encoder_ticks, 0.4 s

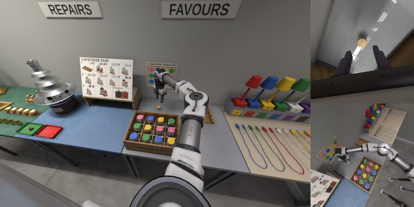R joints 11 96 -101 57 -79 84 81, 876 195 871, 0 0 -100, -58 -81 0, 51. Torso joints 616. Base. Camera 249 26 1415, 70 23 -67, 31 -95 0
2173,3137,899,2700,1146,3003,2970,51,616,0,0,2048

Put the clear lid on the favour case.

2163,3086,873,2692,1119,2954,2968,51,617,0,0,2048
